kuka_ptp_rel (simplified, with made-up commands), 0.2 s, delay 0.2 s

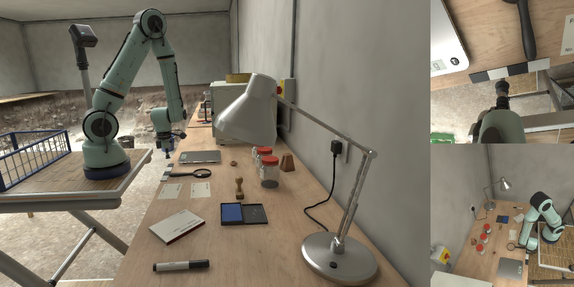R joints -28 28 9 145 131 -8 84, 457 132 67, 5 0 -100, 0 -100 0, 40. Camera 705 -981 469, -2 96 -29, 100 1 -5

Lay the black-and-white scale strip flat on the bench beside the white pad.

PTP_REL {A1 0.49, A2 0.52, A3 0.08, A4 0.11, A5 -0.18, A6 0.14, A7 -0.23}
